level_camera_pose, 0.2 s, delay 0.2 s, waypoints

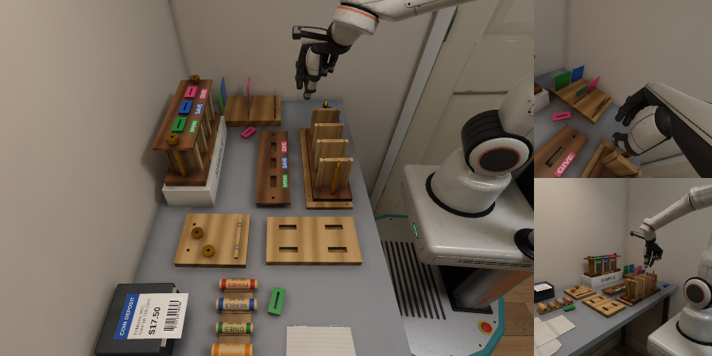R 99 451 766, -15 99 4, -12 -5 99, 24, tips 21 44 176, 34 89 178, 9 90 178, -14 57 93, -30 56 85. Base. Camera 620, -2 73 68, 100 3 0
R525613442485599504488495599024t500500500i500500500m500500500r500500500l500500500 B500500500

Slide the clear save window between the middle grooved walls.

R518615448488599499446494584024t500501500r500500499
